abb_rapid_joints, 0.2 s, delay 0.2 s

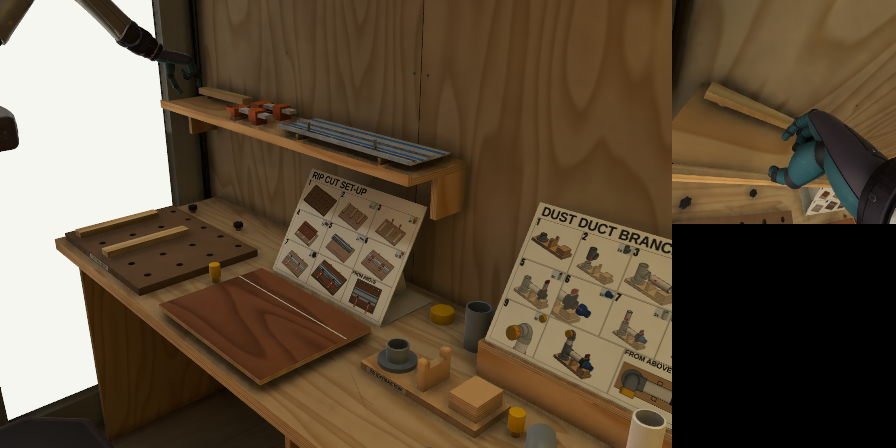R joints -6 47 19 83 87 -39 -74, 722 128 439, 27 -9 -96, 90 -32 28, 29, tips 15 16 125, 15 77 125, 6 43 74, -10 40 66, -21 39 60. Torso joints 964. Base. Camera -320 -1731 811, 62 70 -37, 75 -66 -1
MoveAbsJ [-5.9,47.2,19.5,82.8,87.2,-39.4,-73.7], vmax, fine, tool0;
g_MoveTo 29.0;
Set_thumb [15.2,16.2,124.5];
Set_index [15.1,77.3,125.4];
Set_middle [6.2,43.3,74.3];
Set_ring [-9.8,40.1,66.0];
Set_little [-21.5,39.0,59.6];
Set_torso [964.2];
Set_base [0.0,0.0,0.0];

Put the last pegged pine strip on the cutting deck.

MoveAbsJ [0.3,60.1,25.6,60.7,93.8,-24.8,-104.7], vmax, fine, tool0;
Set_thumb [15.1,16.2,124.8];
Set_index [15.1,77.4,125.5];
Set_middle [6.2,43.3,74.6];
Set_ring [-10.7,40.2,66.1];
Set_little [-21.0,38.3,59.8];
Set_base [0.1,-0.1,0.0];
